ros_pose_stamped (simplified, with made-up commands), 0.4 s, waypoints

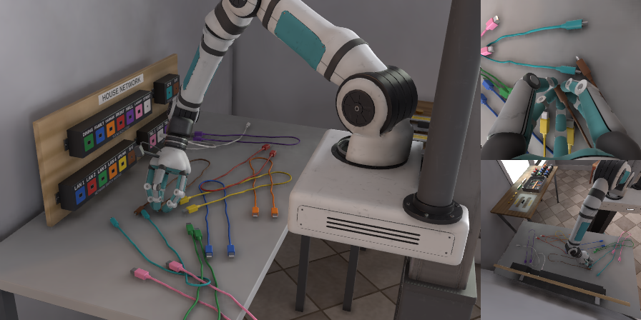R 564 -96 22, 0 56 -83, 0 -83 -56, 21, tips 0 -22 147, 13 -4 147, 9 13 147, -9 13 147, -14 -4 147. Base. Camera -10 988 707, 29 -86 -41, -94 -33 3
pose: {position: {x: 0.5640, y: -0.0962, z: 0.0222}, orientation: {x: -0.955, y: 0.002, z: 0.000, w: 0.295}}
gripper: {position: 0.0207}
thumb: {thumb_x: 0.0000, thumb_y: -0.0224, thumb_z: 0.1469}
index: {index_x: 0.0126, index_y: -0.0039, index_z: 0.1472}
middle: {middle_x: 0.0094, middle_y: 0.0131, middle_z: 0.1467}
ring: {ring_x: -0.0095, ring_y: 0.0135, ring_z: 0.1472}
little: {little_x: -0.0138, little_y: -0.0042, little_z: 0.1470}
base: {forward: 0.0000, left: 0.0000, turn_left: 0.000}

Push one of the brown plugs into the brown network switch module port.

pose: {position: {x: 0.5634, y: -0.0995, z: 0.0205}, orientation: {x: -0.951, y: 0.002, z: -0.002, w: 0.310}}
gripper: {position: 0.0000}
thumb: {thumb_x: 0.0000, thumb_y: -0.0061, thumb_z: 0.1379}
index: {index_x: -0.0096, index_y: 0.0027, index_z: 0.1316}
middle: {middle_x: -0.0032, middle_y: -0.0046, middle_z: 0.1332}
ring: {ring_x: 0.0037, ring_y: -0.0046, ring_z: 0.1326}
little: {little_x: 0.0080, little_y: 0.0024, little_z: 0.1319}
base: {forward: 0.0000, left: -0.0003, turn_left: 0.000}
